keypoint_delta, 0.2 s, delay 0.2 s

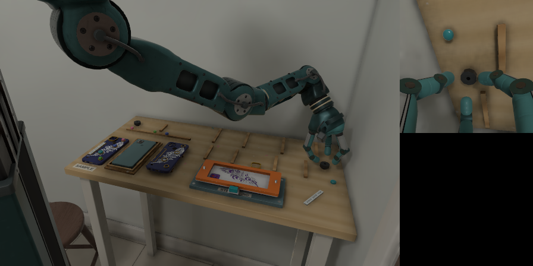R 382 439 704, 21 98 0, -50 11 86, 40, tips 0 -29 153, 25 14 152, -24 14 153. Base. Camera 483, 0 46 89, 100 0 0

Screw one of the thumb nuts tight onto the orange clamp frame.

R500522500498500504502499496t500503500i498499500m502499500 B500500500
